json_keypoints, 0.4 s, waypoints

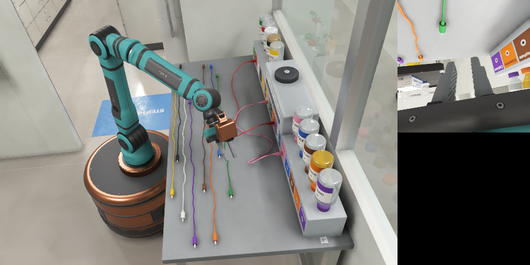R 645 -451 127, 38 -62 -69, 86 51 1, 22. Camera 733 -1285 1031, -16 72 -68, 99 12 -11
{"arm": {"points": [599.6, -376.2, 209.9, 626.5, -461.5, 127.2, 662.8, -440.0, 127.6]}}

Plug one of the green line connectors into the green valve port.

{"arm": {"points": [626.3, -395.9, 136.5, 618.5, -485.8, 54.6, 660.2, -479.6, 54.6]}}
